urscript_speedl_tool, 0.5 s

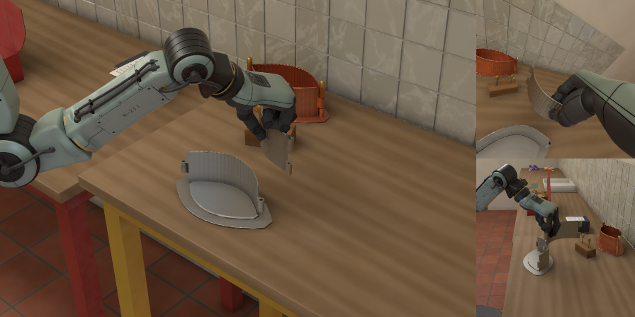R 24 756 1195, 4 98 21, 94 -11 33, 0, tips 20 47 148, 30 64 150, 8 64 150, -13 51 67. Camera 928, -2 56 83, 100 3 0

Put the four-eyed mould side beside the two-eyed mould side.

speedl(in_tool([-0.013, -0.081, -0.006, 0.09, 0.09, -0.70]), a=5)
rq_move(255)
set_thumb([0.000, 0.000, 0.000])
set_index([0.000, 0.000, 0.000])
set_middle([0.000, 0.000, 0.000])
set_ring([0.000, 0.000, 0.000])
